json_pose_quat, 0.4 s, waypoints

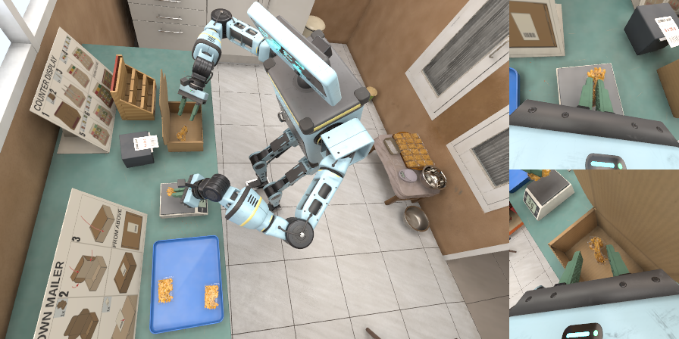R 514 -188 116, 51 49 -71, 70 -72 1, 45. L 647 133 86, 57 -41 -71, -58 -81 0, 7. Base. Camera 674 515 987, -34 -37 -87, -90 40 18
{"right": {"position": [0.514, -0.188, 0.116], "rotation": [0.139, -0.856, -0.350, -0.353], "gripper": 0.045}, "left": {"position": [0.647, 0.133, 0.086], "rotation": [0.118, 0.879, -0.283, 0.365], "gripper": 0.007}, "base": [0.000, 0.000, 0.000]}

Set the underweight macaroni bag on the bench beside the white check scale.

{"left": {"position": [0.628, 0.049, 0.086], "rotation": [0.154, 0.846, -0.371, 0.352], "gripper": 0.008}}
